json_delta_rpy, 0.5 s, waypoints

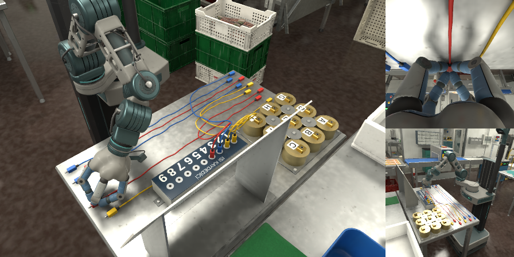R 512 -346 23, 0 -60 -80, 71 -56 43, 8, tips 0 -18 156, 18 0 156, 0 9 152, -10 0 151. Base. Camera 1009 -427 717, -53 46 -71, 66 75 -1

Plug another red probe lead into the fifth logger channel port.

{"arm": {"position": {"x": 0.2, "y": 0.6, "z": 24.8}, "rotation": {"roll": 0.0, "pitch": 0.1, "yaw": 0.0}, "grip": 0.00, "thumb": {"thumb_x": 0.0, "thumb_y": 2.8, "thumb_z": -0.8}, "index": {"index_x": -5.9, "index_y": 0.0, "index_z": -1.9}, "middle": {"middle_x": 0.0, "middle_y": 3.2, "middle_z": 2.1}, "ring": {"ring_x": -3.2, "ring_y": 0.0, "ring_z": 2.2}}}
